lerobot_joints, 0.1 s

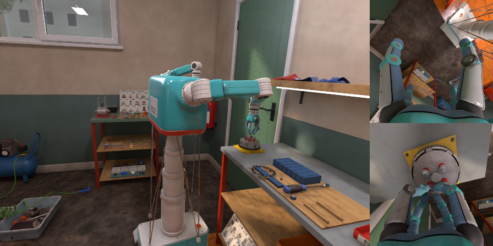R joints 92 29 -95 73 -79 71 129, 518 -87 114, 0 -1 -100, -36 93 0, 16, tips 0 -15 124, 15 0 124, 0 15 123, -15 0 123. L joints 52 93 -20 129 -65 106 -34, 299 363 330, 0 0 -100, 0 -100 0, 126, tips 0 73 123, 73 0 123, 0 -73 123, -73 0 123. Torso joints 469. Base. Camera -366 -1096 482, 36 90 -24, 93 -36 3
{"right_j1.pos": 92.0, "right_j2.pos": 28.9, "right_j3.pos": -95.3, "right_j4.pos": 73.2, "right_j5.pos": -79.0, "right_j6.pos": 70.8, "right_j7.pos": 128.8, "right_grip.pos": 13, "right_thumb_x.pos": 0.0, "right_thumb_y.pos": -14.7, "right_thumb_z.pos": 123.5, "right_index_x.pos": 14.8, "right_index_y.pos": 0.0, "right_index_z.pos": 123.6, "right_middle_x.pos": 0.0, "right_middle_y.pos": 15.0, "right_middle_z.pos": 122.9, "right_ring_x.pos": -14.7, "right_ring_y.pos": 0.0, "right_ring_z.pos": 123.3, "left_j1.pos": 52.3, "left_j2.pos": 93.2, "left_j3.pos": -20.2, "left_j4.pos": 129.4, "left_j5.pos": -64.7, "left_j6.pos": 106.0, "left_j7.pos": -33.7, "left_grip.pos": 100, "left_thumb_x.pos": 0.0, "left_thumb_y.pos": 72.7, "left_thumb_z.pos": 123.1, "left_index_x.pos": 72.8, "left_index_y.pos": 0.0, "left_index_z.pos": 123.1, "left_middle_x.pos": 0.0, "left_middle_y.pos": -72.8, "left_middle_z.pos": 123.1, "left_ring_x.pos": -72.8, "left_ring_y.pos": 0.0, "left_ring_z.pos": 123.1, "t1.pos": 469.3, "forward.pos": 0.0, "left.pos": 0.0, "turn_left.pos": 0.0}

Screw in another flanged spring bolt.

{"right_j1.pos": 91.2, "right_j2.pos": 29.7, "right_j3.pos": -94.1, "right_j4.pos": 74.7, "right_j5.pos": -80.5, "right_j6.pos": 71.4, "right_j7.pos": 105.3, "right_grip.pos": 13, "right_thumb_x.pos": 0.0, "right_thumb_y.pos": -14.5, "right_thumb_z.pos": 123.5, "right_index_x.pos": 14.6, "right_index_y.pos": 0.0, "right_index_z.pos": 123.6, "right_middle_x.pos": 0.0, "right_middle_y.pos": 15.3, "right_middle_z.pos": 123.0, "right_ring_x.pos": -14.5, "right_ring_y.pos": 0.0, "right_ring_z.pos": 123.3, "left_j1.pos": 52.3, "left_j2.pos": 93.2, "left_j3.pos": -20.2, "left_j4.pos": 129.4, "left_j5.pos": -64.7, "left_j6.pos": 106.0, "left_j7.pos": -33.7, "left_grip.pos": 100, "left_thumb_x.pos": 0.0, "left_thumb_y.pos": 72.7, "left_thumb_z.pos": 123.1, "left_index_x.pos": 72.8, "left_index_y.pos": 0.0, "left_index_z.pos": 123.1, "left_middle_x.pos": 0.0, "left_middle_y.pos": -72.8, "left_middle_z.pos": 123.1, "left_ring_x.pos": -72.8, "left_ring_y.pos": 0.0, "left_ring_z.pos": 123.1, "t1.pos": 469.3, "forward.pos": 0.0, "left.pos": 0.0, "turn_left.pos": 0.0}
